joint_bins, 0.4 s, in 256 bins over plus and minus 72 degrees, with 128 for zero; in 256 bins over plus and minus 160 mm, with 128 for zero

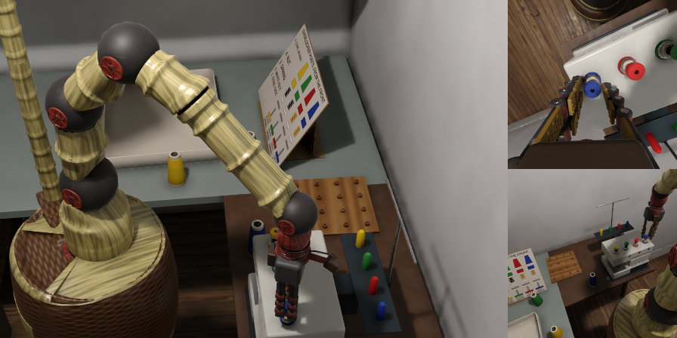R joints 55 2 30 100 1 49 167, 317 -406 274, 0 2 -100, 68 74 1, 32. Torso joints 253. Base. Camera -168 -1185 1521, 33 65 -69, 89 -46 0

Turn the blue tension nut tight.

128 128 128 128 128 128 97 63 128 128 128 128
